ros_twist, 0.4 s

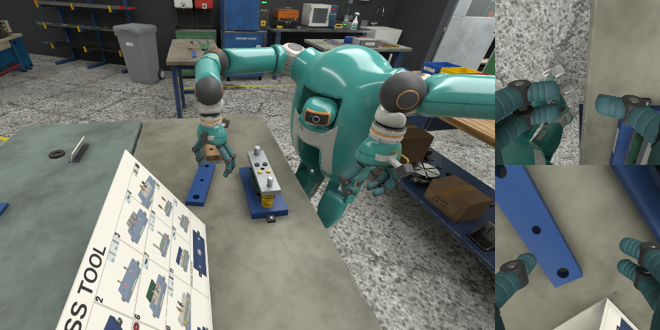R 522 -45 101, -1 1 -100, -46 89 1, 79, tips 0 -49 146, 12 48 147, -12 47 147. L 348 330 176, 0 0 -100, 89 -45 0, 30, tips 0 24 130, 12 -23 131, -12 -23 131. Base. Camera 834 517 553, -51 -65 -57, -80 60 3

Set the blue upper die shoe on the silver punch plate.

right_twist: {linear: {x: 0.039, y: -0.123, z: -0.063}, angular: {x: -0.02, y: -0.02, z: 0.80}}
right_gripper: {position: 0.080}
right_thumb: {thumb_x: 0.000, thumb_y: 0.000, thumb_z: 0.000}
right_index: {index_x: 0.000, index_y: 0.000, index_z: 0.000}
right_middle: {middle_x: 0.000, middle_y: 0.000, middle_z: 0.000}
left_twist: {linear: {x: 0.000, y: 0.000, z: 0.000}, angular: {x: 0.00, y: 0.00, z: 0.00}}
left_gripper: {position: 0.030}
left_thumb: {thumb_x: 0.000, thumb_y: 0.000, thumb_z: 0.000}
left_index: {index_x: 0.000, index_y: 0.000, index_z: 0.000}
left_middle: {middle_x: 0.000, middle_y: 0.000, middle_z: 0.000}
cmd_vel: {linear: {x: 0.000, y: 0.000}, angular: {z: 0.000}}
